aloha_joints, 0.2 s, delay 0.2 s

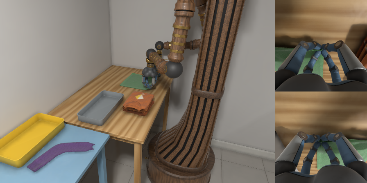R joints -32 -31 24 114 12 -85 -35, 328 -299 836, 0 0 -100, 71 70 0, 12, tips 0 -16 175, 15 -1 175, 0 16 174, -14 -1 175. L joints -87 -12 31 102 6 -91 11, 331 -39 837, 0 0 -100, -70 71 0, 8, tips 0 14 175, 14 1 175, -2 -13 173, -10 -1 173. Torso joints 620. Base. Camera -57 1404 1580, 28 -84 -47, -94 -33 2
[-1.517, -0.218, 0.540, 1.778, 0.107, -1.592, 0.196, 0.04, 0.000, 0.014, 0.175, 0.014, 0.001, 0.175, -0.002, -0.013, 0.173, -0.010, -0.001, 0.173, -0.565, -0.537, 0.424, 1.982, 0.209, -1.487, -0.605, 0.06, 0.000, -0.016, 0.175, 0.015, -0.001, 0.175, 0.000, 0.016, 0.174, -0.014, -0.001, 0.175, 0.620, 0.000, 0.000, 0.000]

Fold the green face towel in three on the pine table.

[-1.492, -0.189, 0.572, 1.805, 0.129, -1.670, 0.150, 0.00, 0.000, 0.011, 0.173, 0.006, 0.000, 0.170, 0.000, -0.006, 0.169, -0.005, 0.000, 0.170, -0.574, -0.498, 0.460, 2.009, 0.218, -1.595, -0.620, 0.00, 0.000, -0.012, 0.172, 0.007, 0.000, 0.170, 0.000, 0.008, 0.170, -0.005, 0.000, 0.170, 0.620, 0.000, 0.000, 0.000]
